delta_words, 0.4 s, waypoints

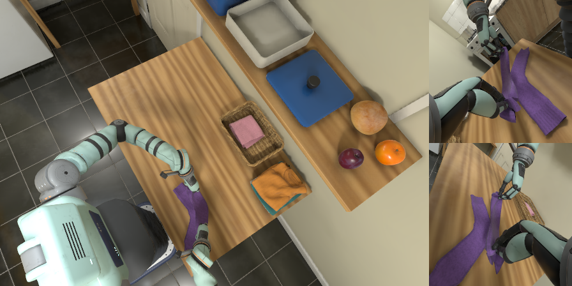R 32 1124 -19, -2 100 -5, 24 5 97, 0, tips 8 41 100, 18 40 103, 2 49 106. L -12 1125 166, -4 100 4, -67 -5 74, 0, tips 16 -41 102, 16 -49 106, 4 -42 104. Base. Camera 1221, 7 95 31, 100 -8 0

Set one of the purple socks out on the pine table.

R left 21 down 25 near 12 tipnear 8 tipleft 2t508518490i498488493m502489495 L left 20 down 24 near 13 tipaway 6 tipleft 5t501481489i500522489m500505497 B500500500
